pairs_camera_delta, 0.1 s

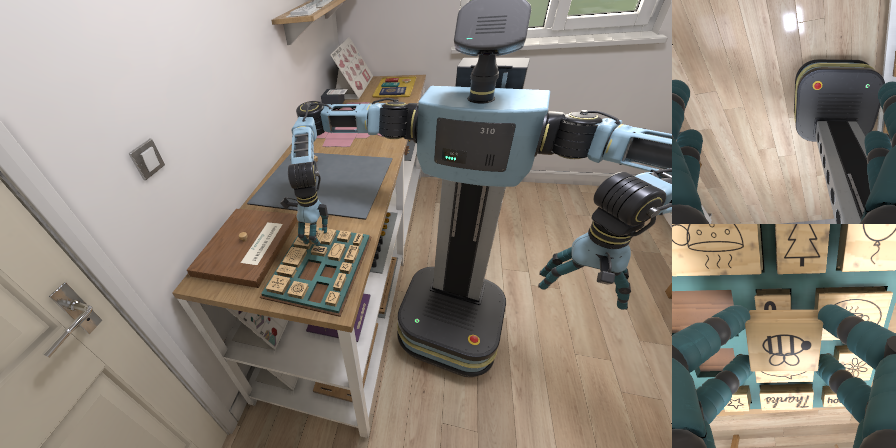R -64 35 1061, 12 75 65, 34 -64 68, 41, tips 19 -28 131, 19 29 131, -19 29 131, -19 -29 131. L 497 127 689, 12 76 64, -88 -21 42, 112, tips 19 66 131, 19 -66 131, -19 -66 131, -19 66 131. Base. Camera 777, -12 -76 -64

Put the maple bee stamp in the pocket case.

R: position x=+23 y=+40 z=-52 rotation rx=-1.0 ry=-0.1 rz=-0.5 grip=-15 thumb thumb_x=+0 thumb_y=+9 thumb_z=-2 index index_x=+0 index_y=-15 index_z=-4 middle middle_x=+0 middle_y=-15 middle_z=-4 ring ring_x=+0 ring_y=+15 ring_z=-4 | L: position x=+0 y=+0 z=+0 rotation rx=+0.1 ry=-0.1 rz=+0.1 | base forward=+0 left=+0 turn_left=+0.0
